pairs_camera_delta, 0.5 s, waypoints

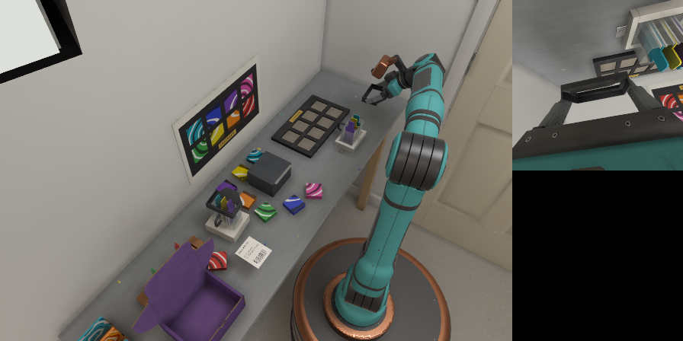R 455 -298 1431, -55 19 81, -54 66 -52, 96. Base. Camera 1073, -5 -64 -77

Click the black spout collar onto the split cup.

position x=-94 y=+82 z=-72 rotation rx=-3.4 ry=+3.8 rz=+1.7 grip=-10 | base forward=+0 left=+0 turn_left=+0.0
